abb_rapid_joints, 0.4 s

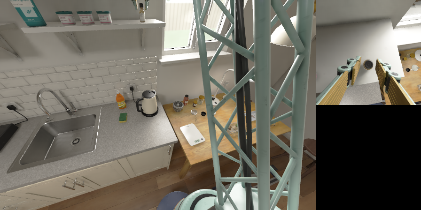R joints -23 28 45 -8 88 -157, 869 303 1714, 36 0 -93, -1 -100 0, 43. Torso joints 269. Base. Camera 63 210 1704, 73 0 -69, 0 -100 0
MoveAbsJ [-23.0,27.8,45.4,-8.3,87.5,-157.5], vmax, fine, tool0;
g_MoveTo 43.4;
Set_torso [269.2];
Set_base [0.0,0.0,0.0];

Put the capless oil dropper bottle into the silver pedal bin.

MoveAbsJ [-23.1,27.8,44.8,-8.3,88.2,-157.5], vmax, fine, tool0;
g_MoveTo 47.9;
Set_base [0.1,0.0,0.0];
